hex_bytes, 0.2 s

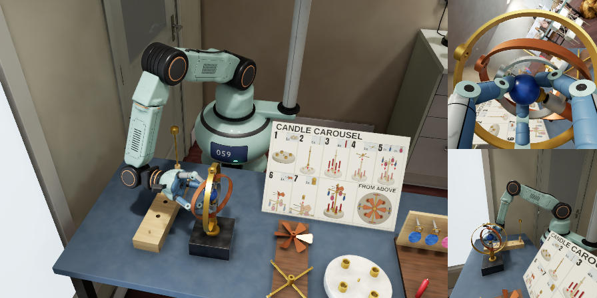R -34 738 771, 90 -10 -42, 9 100 -5, 30, tips 0 -16 145, 22 13 145, -23 13 145. Base. Camera 1769, 1 60 80, 100 -1 0

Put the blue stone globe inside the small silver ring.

8007FB8027EE7E7827E56800800800800800800800800800800800800
